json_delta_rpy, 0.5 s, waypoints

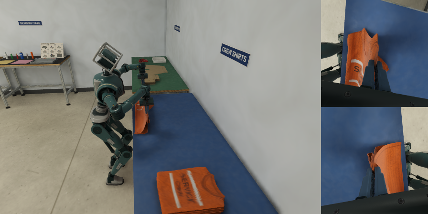R 356 -317 1005, 3 0 -100, -100 -1 -3, 4. L 354 302 1006, 3 0 -100, 100 0 3, 4. Base. Camera 288 -1622 1756, 12 87 -47, 99 -13 1

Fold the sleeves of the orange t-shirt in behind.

{"right": {"position": {"x": 10.8, "y": 0.1, "z": -14.0}, "grip": 0.05}, "left": {"position": {"x": 10.8, "y": 0.1, "z": -14.0}, "rotation": {"roll": 0.0, "pitch": -0.1, "yaw": 0.0}, "grip": 0.00}, "base": {"forward": -0.2, "left": 0.0, "turn_left": 0.0}}
